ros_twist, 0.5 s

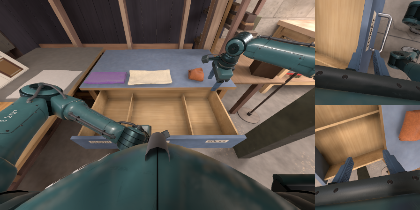R 549 -286 897, 24 -3 -97, 97 -3 24, 70. L 286 35 775, 35 -16 -92, -94 1 -35, 28. Base. Head 0 50. Camera 106 0 1243, 64 0 -77, 0 -100 0

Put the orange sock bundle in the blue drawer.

right_twist: {linear: {x: 0.160, y: -0.073, z: -0.050}, angular: {x: 0.00, y: -0.29, z: -0.02}}
right_gripper: {position: 0.070}
left_twist: {linear: {x: 0.172, y: 0.067, z: 0.131}, angular: {x: 0.17, y: 0.15, z: 0.04}}
left_gripper: {position: 0.056}
cmd_vel: {linear: {x: 0.000, y: 0.000}, angular: {z: 0.000}}
head: {pan: 0.00, tilt: 0.00}
